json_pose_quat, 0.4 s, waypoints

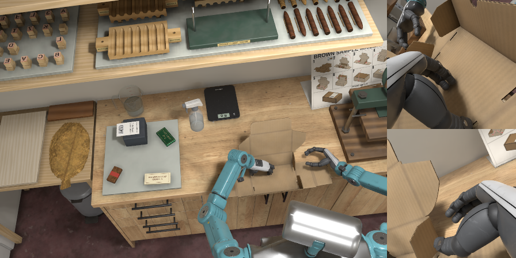R 548 -181 69, 16 93 -33, 98 -18 -3, 38, tips 15 21 124, 21 74 125, 4 74 125. L 522 40 16, 9 -4 -99, 1 100 -4, 61, tips 13 -8 124, 21 -83 124, 4 -83 125. Base. Camera -240 290 1676, 54 2 -84, -8 -99 -8
{"right": {"position": [0.548, -0.181, 0.069], "rotation": [0.379, -0.630, -0.516, -0.439], "gripper": 0.038, "thumb": [0.015, 0.021, 0.124], "index": [0.021, 0.074, 0.125], "middle": [0.004, 0.074, 0.125]}, "left": {"position": [0.522, 0.040, 0.016], "rotation": [0.047, 0.004, 0.999, -0.019], "gripper": 0.061, "thumb": [0.013, -0.008, 0.124], "index": [0.021, -0.083, 0.124], "middle": [0.004, -0.083, 0.125]}, "base": [0.000, 0.000, 0.000]}

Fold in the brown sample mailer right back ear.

{"right": {"position": [0.535, -0.158, 0.109], "rotation": [0.504, -0.555, -0.504, -0.429], "thumb": [0.015, 0.020, 0.124], "index": [0.021, 0.073, 0.125], "middle": [0.004, 0.073, 0.125]}, "left": {"position": [0.522, 0.043, 0.003], "rotation": [0.043, 0.003, 0.999, -0.009], "gripper": 0.059, "thumb": [0.015, -0.010, 0.124], "index": [0.021, -0.084, 0.125]}}
